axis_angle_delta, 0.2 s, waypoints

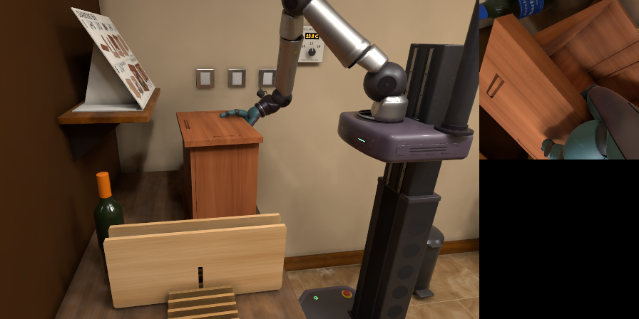R 502 -273 347, 98 18 11, 14 -18 -97, 21, tips 21 30 124, 16 67 125, 4 65 125, -13 61 121, -28 61 109. Base. Camera 636 832 631, -17 -92 -37, -99 17 2

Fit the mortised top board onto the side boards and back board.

position: 0.0 0.0 -0.1; rotation: 0.57 -0.70 -0.42 0.2; gripper: 4.1; thumb: -0.4 -1.2 0.0; index: 0.2 0.6 0.0; middle: 0.0 0.8 0.0; ring: 0.0 1.2 0.1; little: 0.0 1.1 0.1
base: 0.0 0.0 0.0
